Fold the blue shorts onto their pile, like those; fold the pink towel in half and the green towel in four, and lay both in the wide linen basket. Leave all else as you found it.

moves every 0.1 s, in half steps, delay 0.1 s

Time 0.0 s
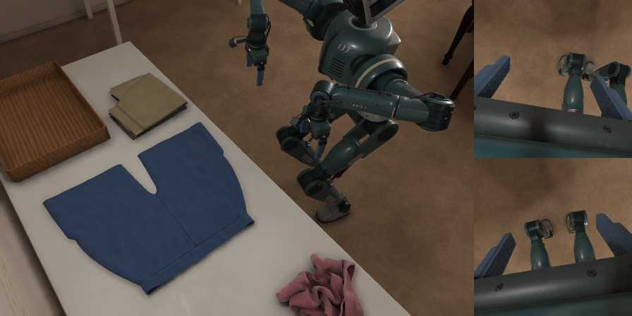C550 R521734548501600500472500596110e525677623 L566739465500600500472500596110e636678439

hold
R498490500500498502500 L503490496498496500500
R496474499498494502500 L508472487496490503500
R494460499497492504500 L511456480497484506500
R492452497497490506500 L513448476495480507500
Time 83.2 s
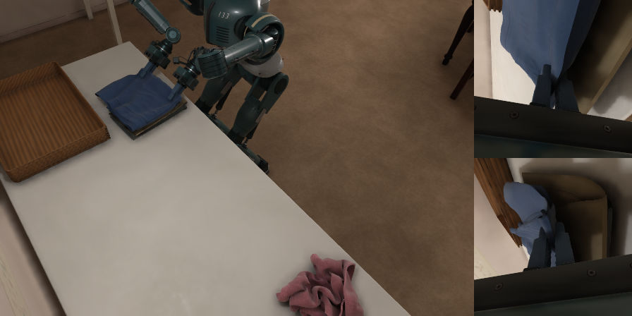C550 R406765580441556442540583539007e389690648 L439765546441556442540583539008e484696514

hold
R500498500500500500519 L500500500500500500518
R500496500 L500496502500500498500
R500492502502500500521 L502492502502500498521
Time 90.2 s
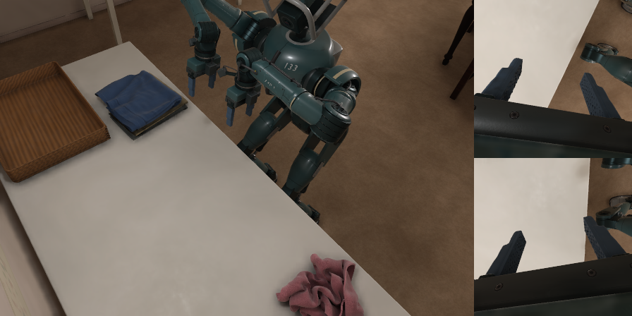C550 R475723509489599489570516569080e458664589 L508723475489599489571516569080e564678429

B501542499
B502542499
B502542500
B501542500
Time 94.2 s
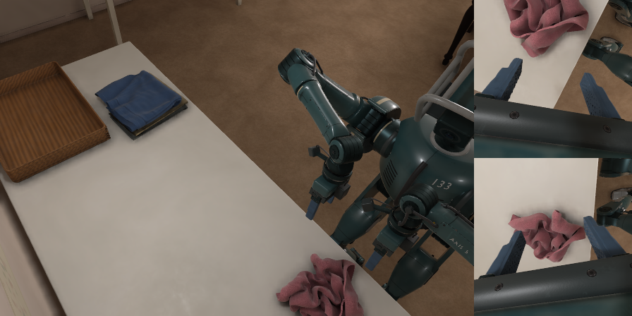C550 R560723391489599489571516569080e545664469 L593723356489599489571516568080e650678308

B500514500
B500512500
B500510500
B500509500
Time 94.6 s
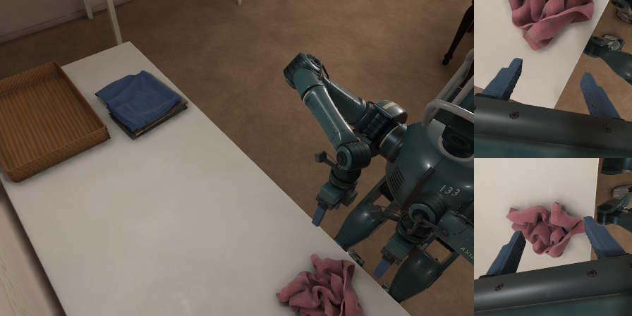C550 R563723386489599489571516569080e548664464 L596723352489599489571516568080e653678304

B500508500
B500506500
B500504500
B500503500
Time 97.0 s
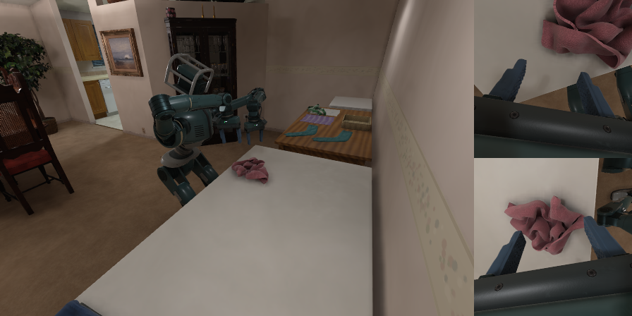C526 R489608508514599494409516538080e424550463 L523627549506600500411506455070e533571622

L520526495499466504500
L520526495499468504500
L518524495499468504500e502506499
L518522497499470502500
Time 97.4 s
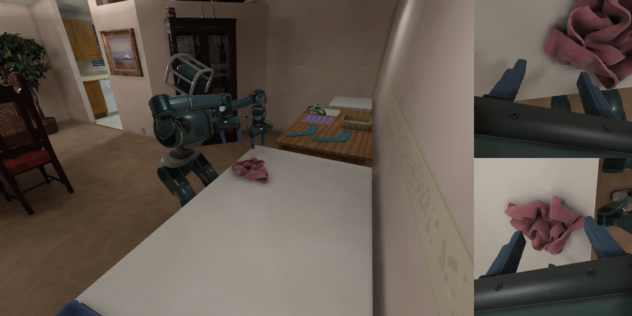C526 R489608508514599494409516538080e424550463 L526632548503600501423503436070e534573622

L516520496499474502500
L516518496497476503500
L514518496497478503500
L513516497499480502500
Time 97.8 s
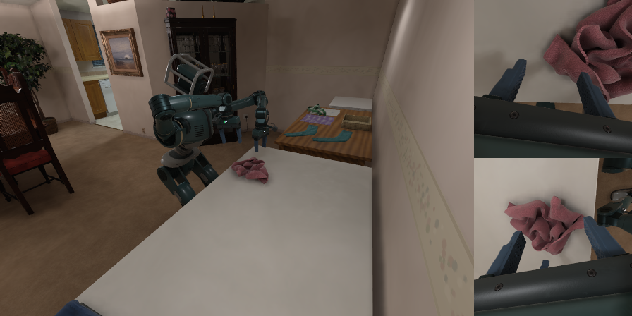C526 R489608508514599494409516538080e424550463 L530636547501600500437501423070e534575621

L509512496499482502500
L504506499
L502502501500496500500
hold
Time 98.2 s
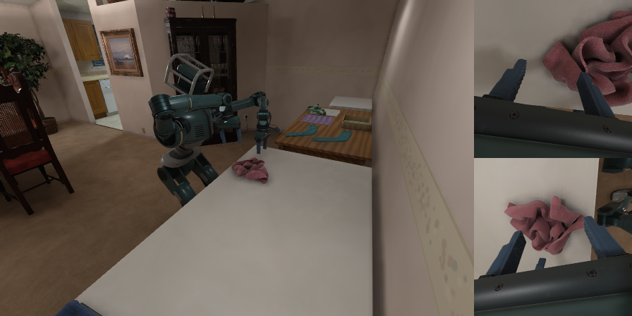C526 R489608508514599494409516538080e424550463 L531638546500600500445500416070e535576621

hold
L501502498500504500464
L501506498500508500500
L501510498500512500500
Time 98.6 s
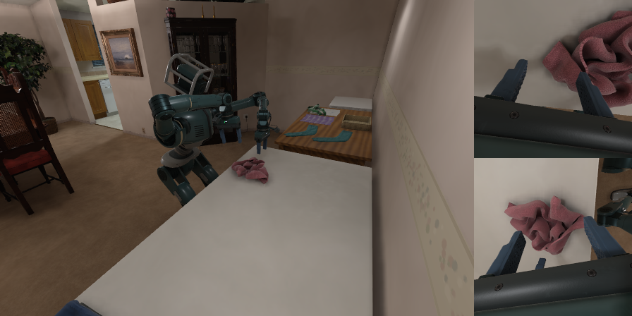C526 R489608508514599494409516538080e424550463 L531638546500600500443500418058e535577621

L502512499500514500500
L503516497500516500500
L504520495500518500500
L501524496500520500500
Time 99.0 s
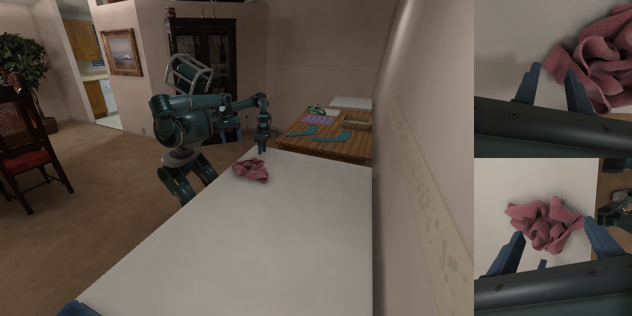C526 R489608508514599494409516538080e424550463 L532642545500600500434500425034e535579620

L501526496500522500500
L501530496500524500500e502508494
L501532498500522500500
L499532498500518500500
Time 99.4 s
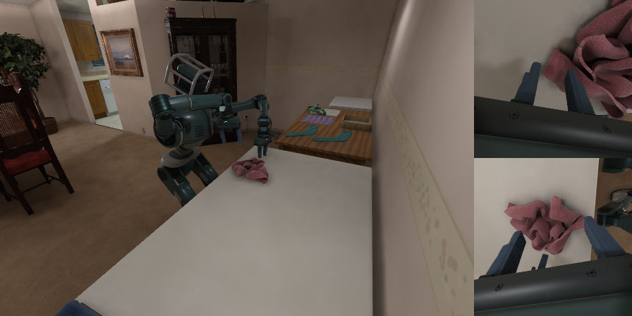C526 R489608508514599494409516538080e424549463 L532648545500600500423500437034e536581619

L497534497500516500500
L495536495500512500500
L495536496500506500500
L497532497501504498500
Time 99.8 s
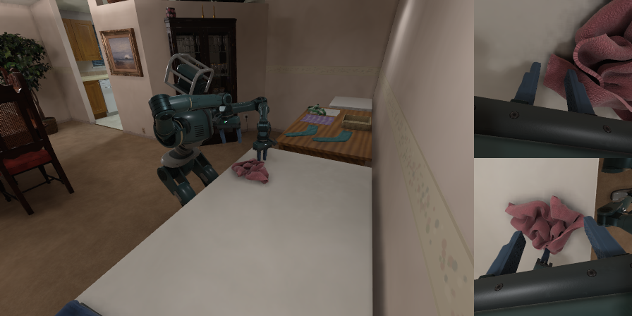C526 R489608508514599494409516538080e424550463 L531654544499600500417500444034e536584617

L497528497
L497524497
L498520499
hold
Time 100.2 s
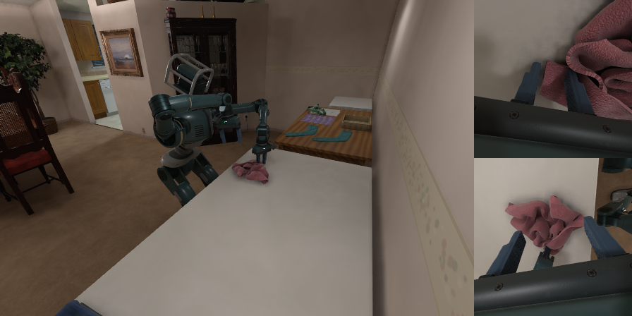C526 R489608508514599494409516538080e424549463 L531659543500600500417500445034e537587616

L499514502
hold
hold
L500512500496500507500
L500510500492500514500
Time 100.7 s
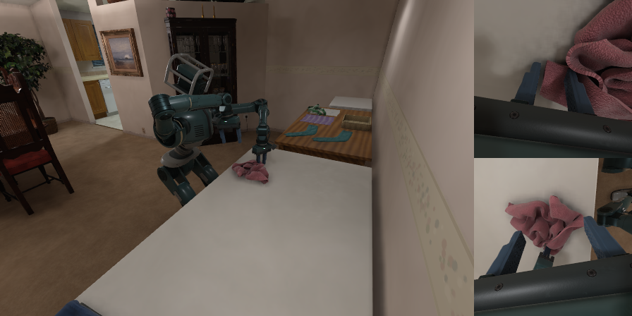C526 R489608508514599494409516538080e424550463 L531659543500600499417499445034e537588617

L500510500492500512500
hold
hold
hold
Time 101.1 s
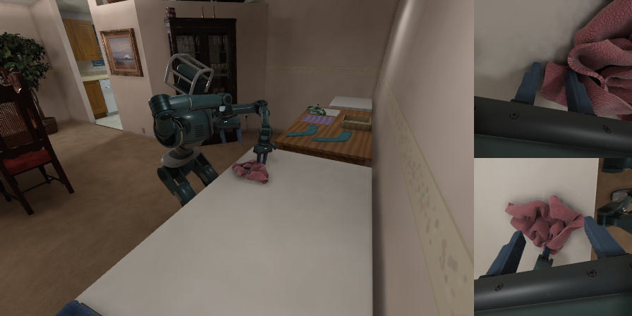C526 R489608508514599494409516538080e424550463 L531660543492600494417490445034e537590620

L500508500502498499496
hold
hold
L501508502501500498497
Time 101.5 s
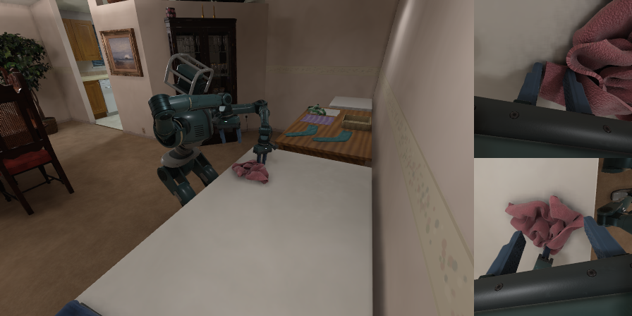C526 R489608508514599494409516538080e424549463 L530660543492600495417491445030e537590619

hold
hold
L503510503502500501497
hold
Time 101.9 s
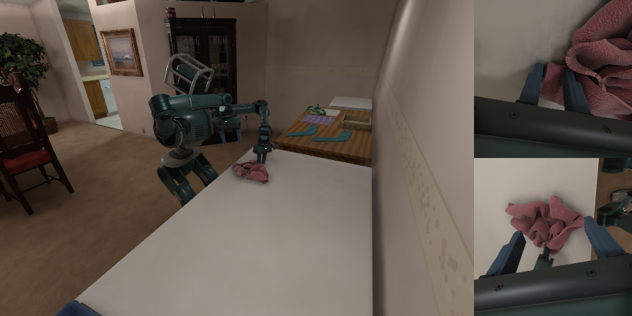C526 R489608508514599494409516538080e424550463 L530660543492600494417490445025e537590619

L503508503502500499495
hold
L503510503502498499494
hold
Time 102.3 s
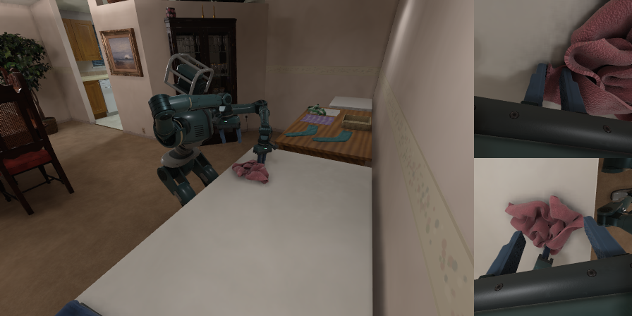C526 R489608508514599494409516538080e424550463 L530659543492600494417490445014e537590619

L503510505502500499493
L503510505502500499493
hold
hold
hold
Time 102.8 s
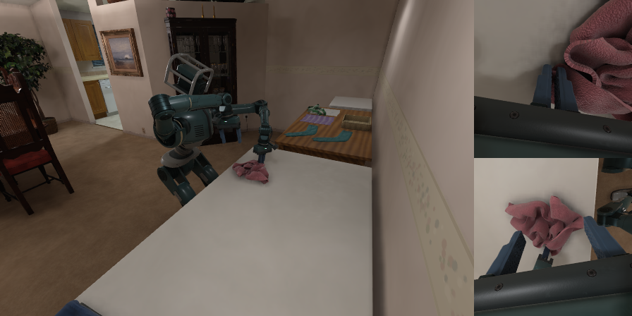C526 R489608508514599494409516538080e424550463 L530659543492600495417490445007e537590619

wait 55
R499498496502500499500 L503498503501500496500
R498498491506500500500 L502486501502500492500e498482499
R496496486509500498500 L501476498501500490500e497474497
R496494484509502498500 L497466497501500490495
R494494484509502498500 L497462497501498490500
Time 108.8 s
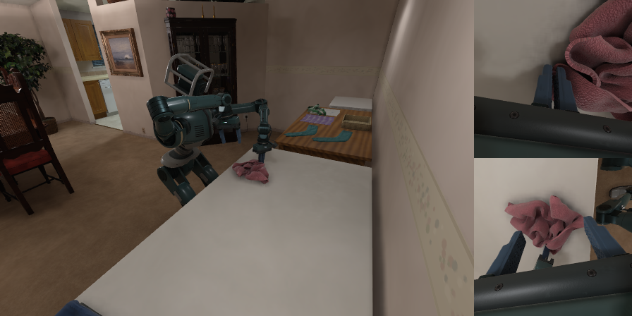C526 R489607506515599498409515539080e420552461 L531656543497600495417495445005e537585619

R494494484511500499500 L497460495500498492500
R493494481511500497500 L497458495498500493500
R493494479513500497500 L495454495495500495500
R493494479513502497500 L495450495495500495500
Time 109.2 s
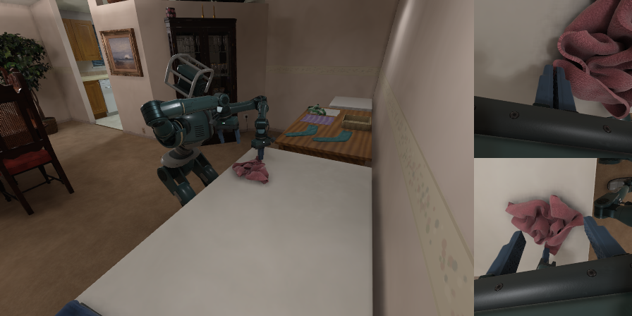C526 R487606503517598505410513540080e416555458 L530648542503600495417499445003e536582619

R494492477513502497500 L495446495495500495500
R492492477513500497500 L495444495493500494500e493472509
R492492477515500498500 L496444493491500495500e493472510
R492490475516502496500 L496440493493500496500e492470508
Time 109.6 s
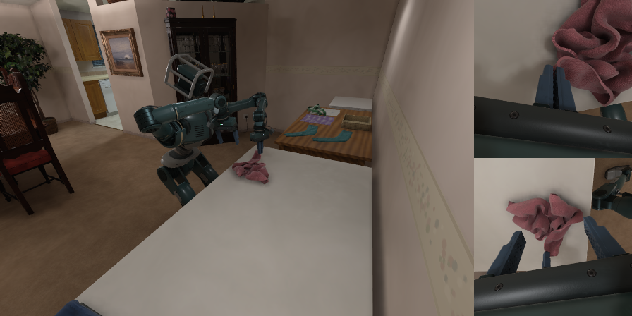C526 R486604498519597515410511542080e411560454 L529637541507599490417500445003e535577620

R492490475516502496500 L495438495493500496500e491472510
R491490474515502498500 L495436495491500493500e491472510
R492490475515500498500 L495434495491500493500e491474510
R492490477513500497500 L497434495491500493500e489472509
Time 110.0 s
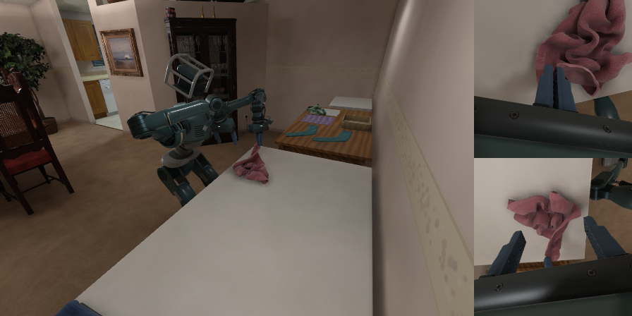C526 R484602493521594526411508545080e405565451 L528624540510598484417500445003e533571623

R492492477513502497500 L497434495491500493500
R492492477513502497500 L497432495490500493500
R492492477516502496500 L499432496486500492500
R492490477514500496500 L501432496486500490500
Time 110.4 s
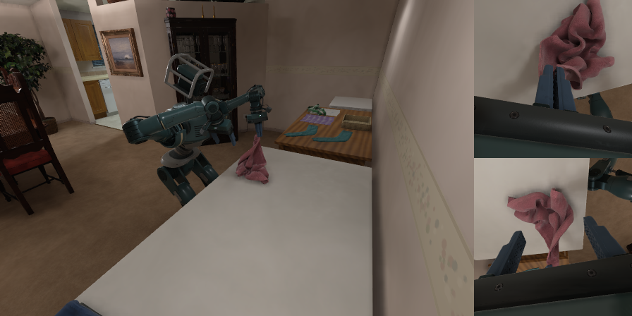C526 R482600488523591535411505546080e400569449 L527610538515596477417500445003e531565625

R493490479513500497500 L499430496484500489500
R493492479511500499500 L499430496484500489500e485474517
R495494482511500499500 L499432496484500489500e485474517
R494492484511502499500 L501432496484500489500e486478513
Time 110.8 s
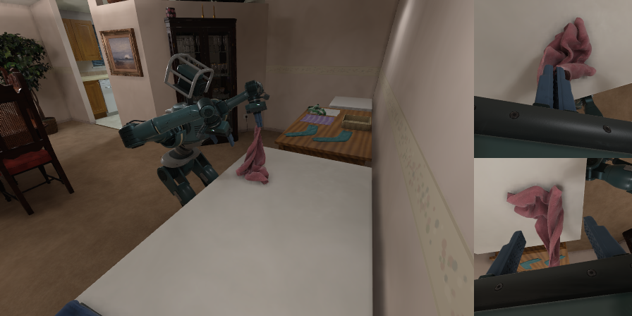C526 R481598483525586544411502546080e396574448 L527593537523591465417500445003e527559629

R496494484509502498500 L501432496484500489500e488482513
R496494486507500498500 L501432496484500489500e487482511
R497496489507500498500 L501432496484500489500e487482511
R498498493 L501432498484500489500
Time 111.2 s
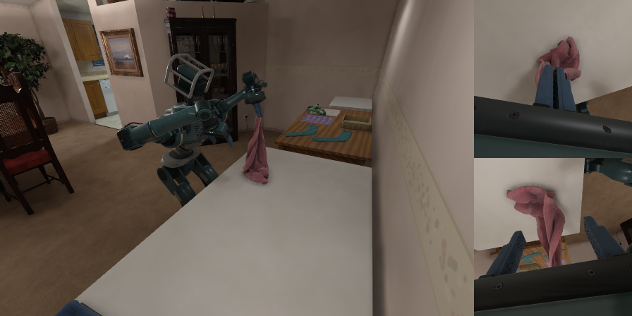C526 R480597480527583549412500547080e394576448 L527579536529584455417500445003e525555632

L501434498486500490500
L501434498486500490500
L501436498486500490500
L501436498484500489500
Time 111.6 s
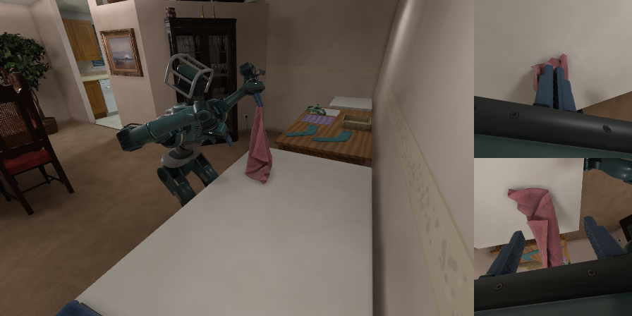C526 R480597479527582551412500547080e394576448 L527565536535577446417500445003e522552633

L501438498484500489500
L502440499486500490500e487482509
L502440499486500490500
L501442498486500490500
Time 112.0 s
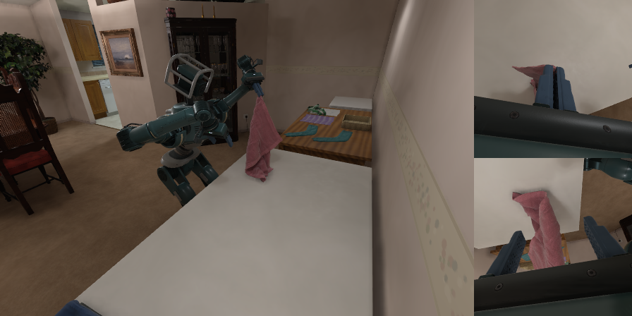C526 R480597479527582550412500547080e394576448 L527553536540569439416500445003e521550634

L501444498486500490500
L502448499486500492500
L502450501488500492500
L502450501488498492500
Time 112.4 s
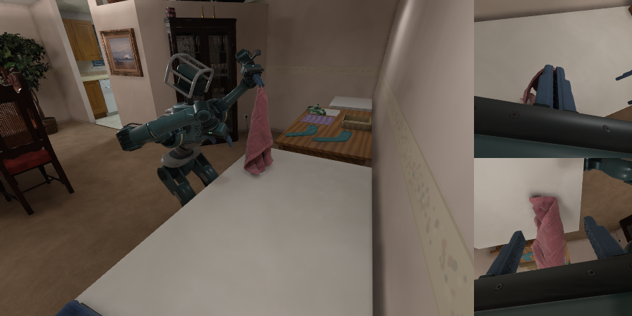C526 R480597479527582550412500547080e394576448 L528540535544558432416500445003e519547635

L500452500488500492500
L500456500490500493500e489490503
L504460501490500493500e489490503
L502462501491500493500
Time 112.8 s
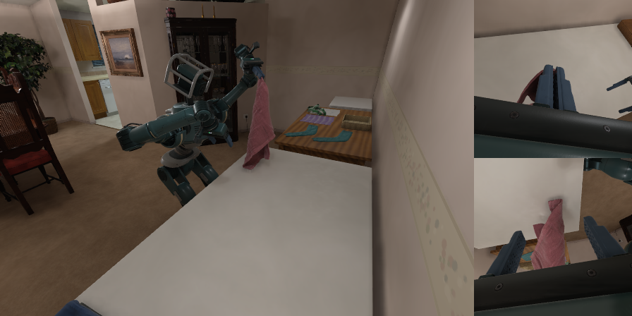C526 R480597479527582550412500547080e394576448 L528530535548550428417500445003e517546635

L502464501491500493500
L501466498491500493500
L500470500493500494500
L500482500
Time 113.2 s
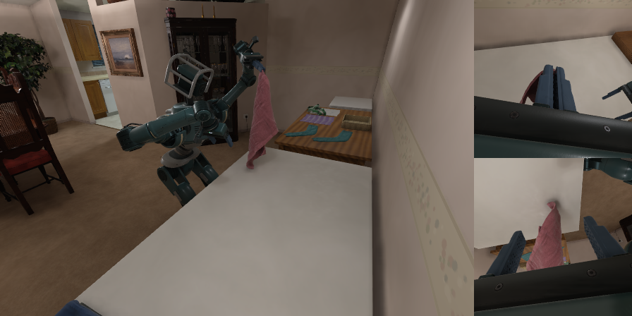C526 R480597479527582550412500547080e394576448 L528524535549544425417500445003e516545635

L500494500498500499500
hold
hold
hold
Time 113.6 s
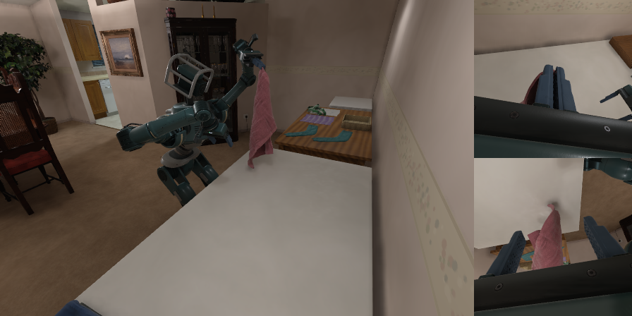C526 R480597479527582550412500547080e394576448 L528521535550542424417500445003e516544634

hold
hold
hold
hold
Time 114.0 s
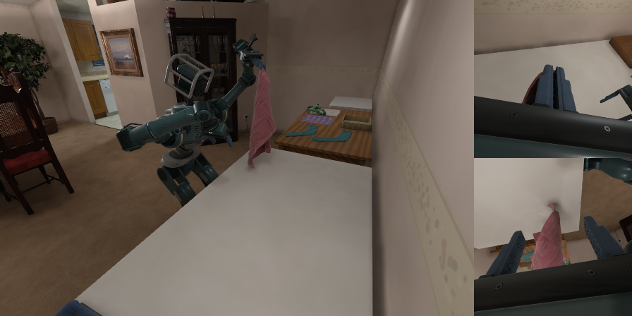C526 R480597479527582550412500547080e394576448 L528521535550542424417500445003e516544634

hold
hold
hold
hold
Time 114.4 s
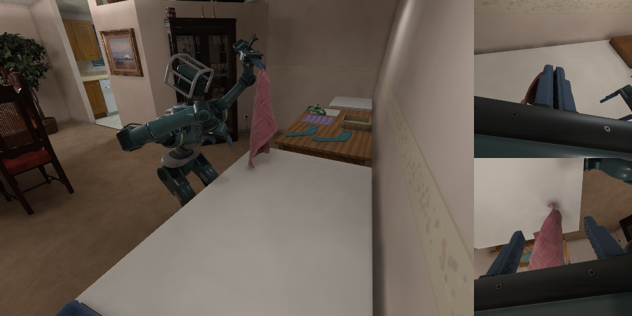C526 R480597479527582550412500547080e394576448 L528521535550542424417500445003e516544634

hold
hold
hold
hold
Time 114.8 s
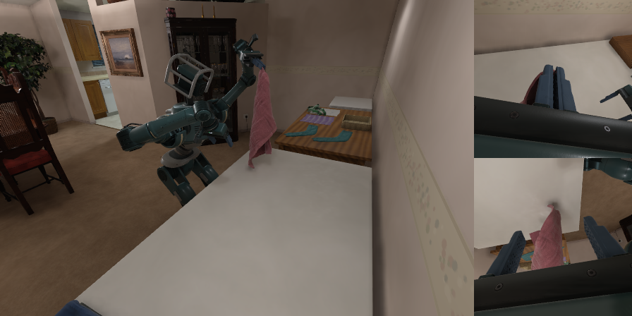C526 R480597479527582550412500547080e394576448 L528521535550542424417500445003e516544634

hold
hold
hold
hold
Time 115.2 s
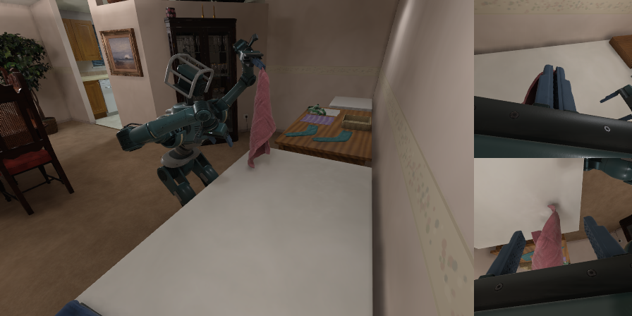C526 R480597479527582550412500547080e394576448 L528521535550542424417500445003e516544634

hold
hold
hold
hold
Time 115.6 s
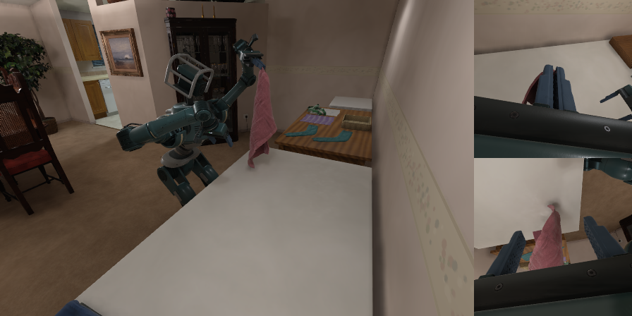C526 R480597479527582550412500547080e394576448 L528521535550542424417500445003e516544634

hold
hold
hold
B500498500
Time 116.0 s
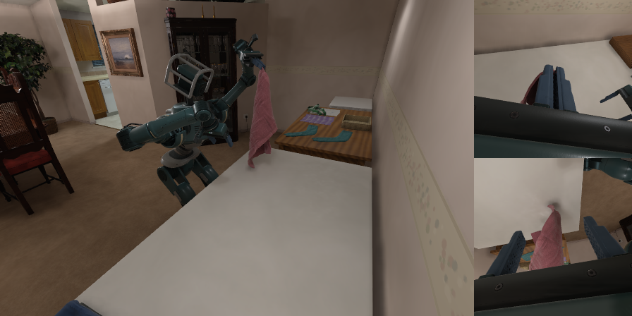C526 R480597479527582550412500547080e394576448 L528521535550542424417500445003e516544634

B500495500
B500492500
B500490500
B500488500
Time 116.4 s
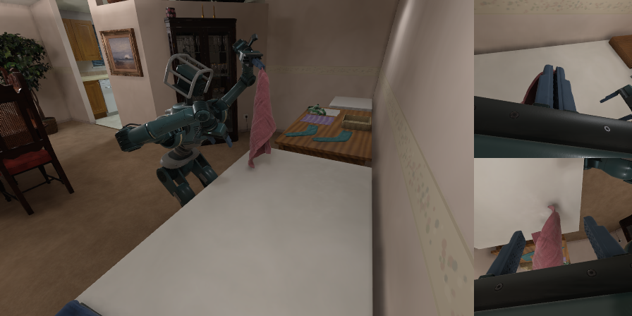C526 R479597477527582550412500547080e392576445 L527521533550542424417500445003e514544632

B500485500
B500482500
B501480501
B501478501
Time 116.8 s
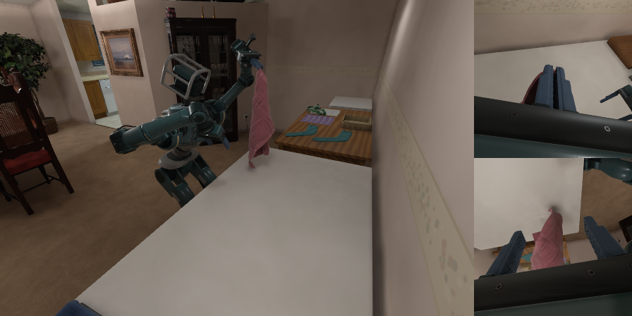C526 R475597471527582550412500547080e389576439 L524521527550542424417500445003e511544626

B500476500
B500474500
B500472500
R500500500 B501470500
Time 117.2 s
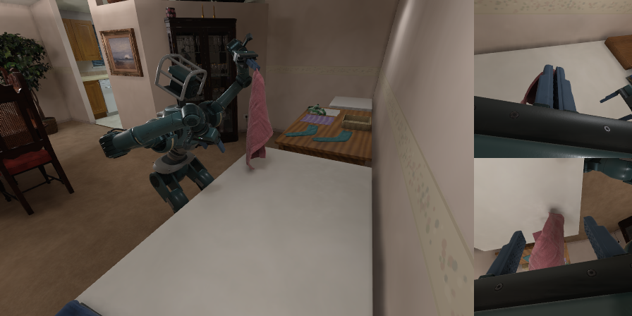C526 R470597462527582550412500547080e384576429 L519521518550542424417500445003e505544616

B500468500
B500467501
B500465501
B501464501
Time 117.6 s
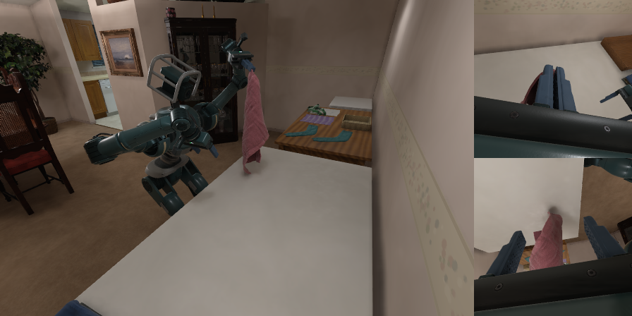C526 R465597452527582551412500547080e379576420 L513521508550542424417500445003e500544607

B501463500
B501462500
B500461500
B500460501
